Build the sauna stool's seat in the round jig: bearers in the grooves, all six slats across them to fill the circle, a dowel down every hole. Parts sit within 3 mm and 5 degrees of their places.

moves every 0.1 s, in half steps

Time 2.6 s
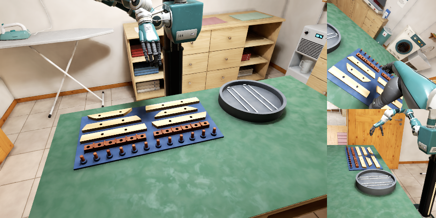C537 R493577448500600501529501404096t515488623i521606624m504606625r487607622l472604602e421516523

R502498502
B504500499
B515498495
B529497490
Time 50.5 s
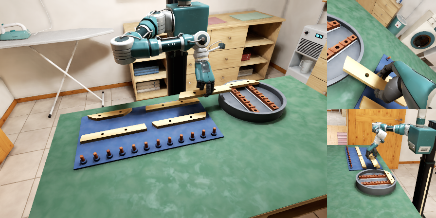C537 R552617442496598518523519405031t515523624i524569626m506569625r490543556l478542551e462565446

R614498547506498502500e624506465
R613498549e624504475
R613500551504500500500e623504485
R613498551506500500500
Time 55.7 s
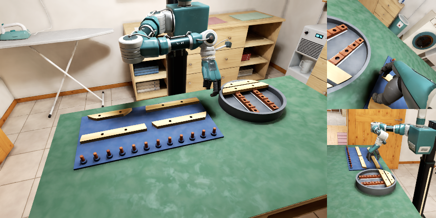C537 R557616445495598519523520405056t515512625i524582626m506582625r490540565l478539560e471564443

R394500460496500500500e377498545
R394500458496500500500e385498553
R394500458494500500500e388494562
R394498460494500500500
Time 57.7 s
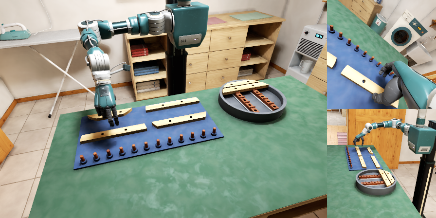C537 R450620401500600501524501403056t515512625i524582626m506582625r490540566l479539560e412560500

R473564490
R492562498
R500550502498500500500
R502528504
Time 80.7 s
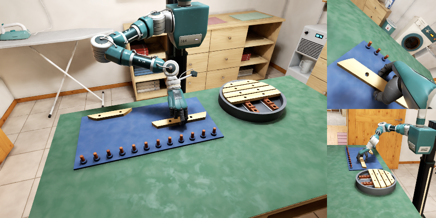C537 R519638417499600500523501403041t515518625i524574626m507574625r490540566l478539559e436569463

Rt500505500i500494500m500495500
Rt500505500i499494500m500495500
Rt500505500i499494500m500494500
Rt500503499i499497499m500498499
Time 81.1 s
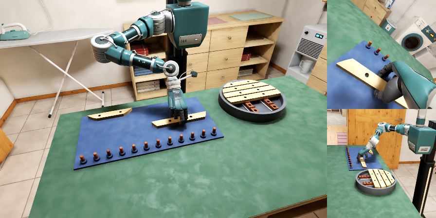C537 R520638417499600500523500403033t515521625i524568626m507569626r490540566l478539559e436569463

Rt501510497i499495498m499496498r500500499l501501499
R502484502t501518496i499493498m499494497r500500497l501501497
R502460502t501519496i499492498m499493498
R506432502i499491498r500500497l501500497
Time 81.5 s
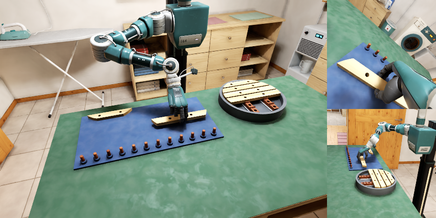C537 R520635417499600500523500403031t515523624i523569626m506569625r490540563l479539557e435568463

R512414505502500500500m500492497r500500497l500500498
R536414508504500500500i499490498l500500498e521466479
R567430512506498502500r500500497l500500498e547466457
R595456517508498502500e576478440
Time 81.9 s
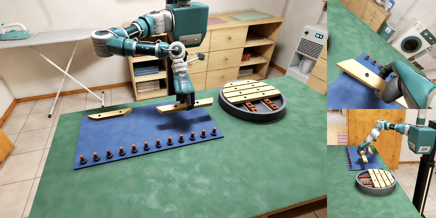C537 R529618419499600503524503403031t515523624i523568626m506569625r490540560l479539554e439562459

R611480520510500503500r500501497l500501498
R617494521510500503500
R619500521510500503500e613498444
R617500521510500503500r500501499l500501499e617494455
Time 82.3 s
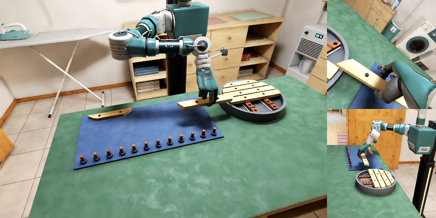C537 R552617423497599510524511403031t515523624i523568626m506569625r490541557l479540552e461561447

R617498523510500503500
R617496523510500501500
R619500523510500501500r499501499l500501499
R617500521508500502500
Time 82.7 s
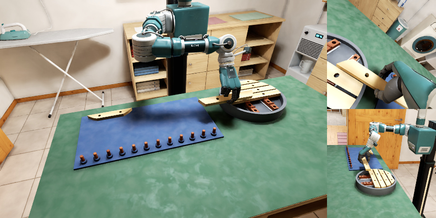C537 R575617427496598518523518404031t515523624i523568626m506569625r490542556l478542551e485561441

R619498521508500502500e620496499
R617498521510500503500
R617498521510500501500
R615502521510500501500
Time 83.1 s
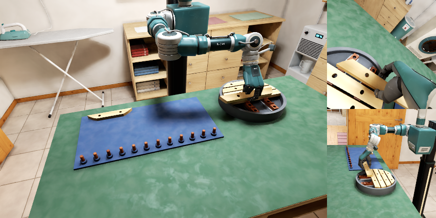C537 R599617431494597525523525406031t515523624i523568626m506569625r490542556l478542551e509561442

R613508521508500500500
R591518517506500500500
R553534511e557518523
R518536503500500500500e521516511
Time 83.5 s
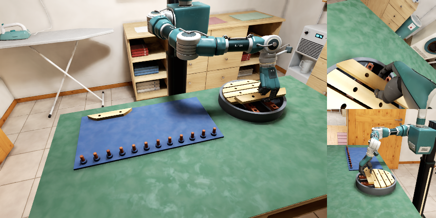C537 R615621434492596528523529407031t515523624i523568626m506569625r490542556l478542551e528564448

R502522502e506506502
Re502504500
hold
hold
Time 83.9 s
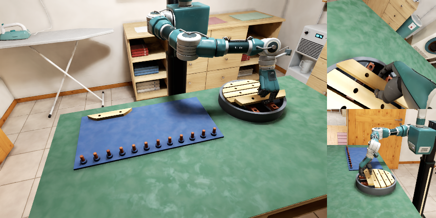C537 R615623434493596528523529407031t515523624i523568626m506569625r490542556l478542551e528565448

hold
hold
hold
R498500502
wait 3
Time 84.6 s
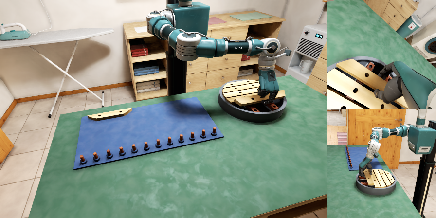C537 R615623434493596528523529407031t515523624i523568626m506569625r490542556l478542551e528565448

R498506502502502498500
R498512502504504498500
R498516502
R500514502
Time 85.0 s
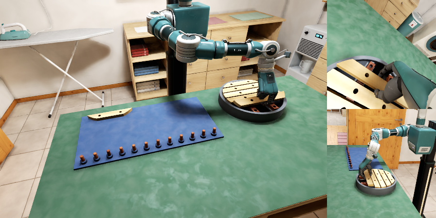C537 R614625434494595530521531407031t515523624i523568626m506569625r490542556l478542551e528567448

R500512502
R500508502
R500504502
hold
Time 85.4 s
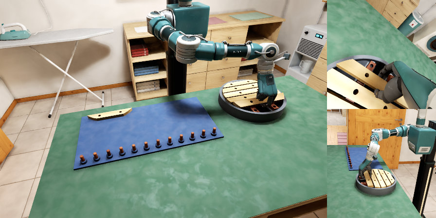C537 R614627434494595530522531407031t515523624i523568626m506569625r490542556l478542551e528568448

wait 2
R500500502t500509498i500495499m500496499
R500502504t501500500i500499500m500499500
Rt500499500i500501500m500501500
R500498502t500499500i500502500m500502500
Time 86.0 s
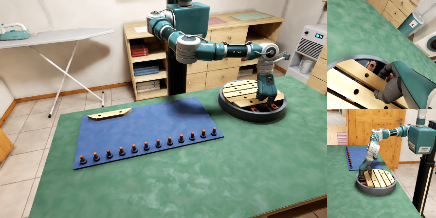C537 R614628434494595530522531407034t515520625i524569626m506569625r490542556l478542551e528568448

R500494502t500499500i500503500m500503500
R500488502t500498500i500503500m500503500
R498468502t500492500i500509500m500508500r500500503l501498502
R492448502t500491500i500511500m500510500r500499504l500499503
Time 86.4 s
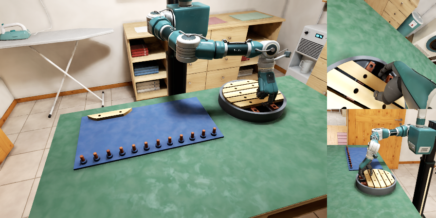C537 R614625434494595530522531407041t515518625i524574626m506574625r490542557l478542551e528567448

R458446498498500500500r501497505l501498506e457472482
R420462491496500500500t500497500r500499506l500499504e422474469
R391480488494500498500
R383494487494500500500m500501500r500501503l500500502
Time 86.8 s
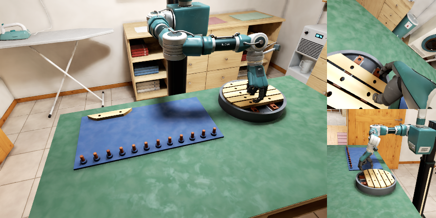C537 R601617432495596528522528406056t515511625i524582626m506582625r490540564l478540557e514562443

R381496487494500500500r500500502
R383500487496500500500e382496489
R380500489496498500500r500500501l501500501
R382500489494498500500
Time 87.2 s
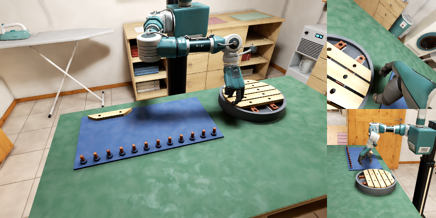C537 R577617429496597524522524406057t515511625i524582626m506582625r490540566l478540558e489562440

R382500489494500500500
R382500489494500500500l500499501
R382498491e384496533
R382500493494500502500e387492542
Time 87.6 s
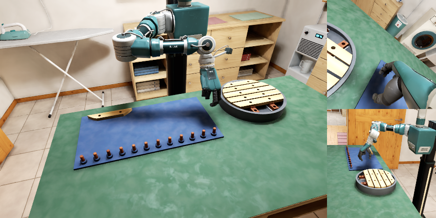C537 R550617426497598520523520405057t515511625i524582626m506582625r490540566l479539559e465562445

R384498495494500500500e387492552
R382500499494500500500
R382498499494500500500
R382498501494500500500
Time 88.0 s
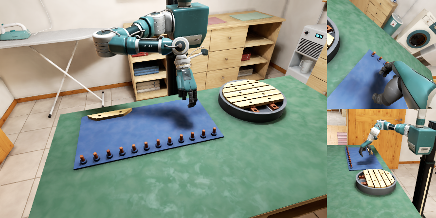C537 R525617425497599515523515404057t515511625i524582626m506582625r490540566l478539559e442562457

R384500503494500500500
R384500503494500500500e408494599
R382500505494500500500
R381498507494500500500
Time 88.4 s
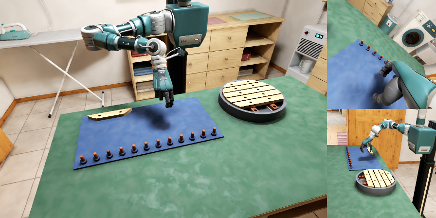C537 R501617426498599511523511403057t515511625i524582626m506582625r490540566l478539559e423561477

R381500511496500500500
R383498511494500500500
R383498511494500500500
R383498513494500500500
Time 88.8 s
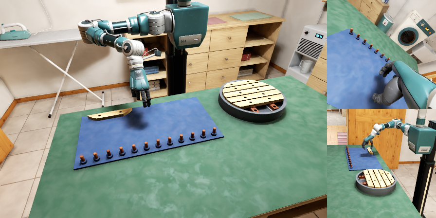C537 R480617427499600507523508403057t515511625i524582626m506582625r490540566l478539559e411560501

R381498511494500500500
R381498511494500500500e482494605
R383498513494500500500e491500596
R385502513494500500500
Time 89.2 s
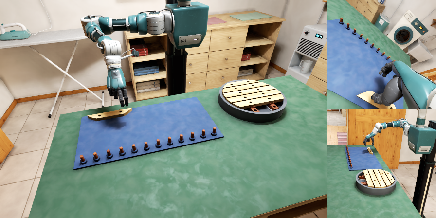C537 R456617429499600504523504403057t515511625i524582626m506582625r490540566l478539559e408559522

R391514512494500500500
R405528511
R435550508496500500500
R464566504
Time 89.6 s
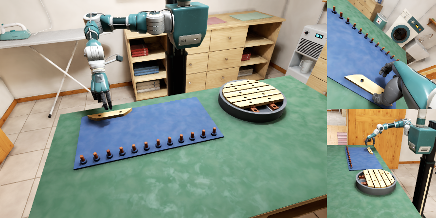C537 R436624431500600500524500403057t515511625i524582626m506582625r490540566l478539559e408558532

R488566501e499506490
R498552500
R504528500
R504510502
